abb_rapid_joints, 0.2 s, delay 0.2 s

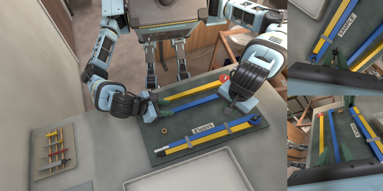R joints 110 23 -49 75 -72 88 -55, 597 -40 75, -20 76 -62, 97 25 0, 40. L joints 144 25 -92 68 -78 98 -10, 640 173 92, 1 -1 -100, -81 -59 0, 17. Torso joints 223. Base. Camera 929 -73 727, -52 -8 -85, 4 99 -12
T_ROB_R: MoveAbsJ [110.1,22.6,-49.2,74.7,-71.9,88.2,-54.6], vmax, fine, tool0;
T_ROB_R: g_MoveTo 40.3;
T_ROB_L: MoveAbsJ [143.7,24.6,-92.3,67.8,-78.1,98.5,-9.9], vmax, fine, tool0;
T_ROB_L: g_MoveTo 17.0;
Set_torso [223.1];
Set_base [0.0,0.0,0.0];

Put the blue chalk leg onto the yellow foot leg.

T_ROB_R: MoveAbsJ [110.2,13.7,-52.8,77.3,-76.3,80.7,-46.6], vmax, fine, tool0;
T_ROB_L: MoveAbsJ [144.9,29.5,-92.4,67.7,-77.9,100.4,-3.9], vmax, fine, tool0;
T_ROB_L: g_MoveTo 0.0;
Set_base [0.0,-0.2,0.0];
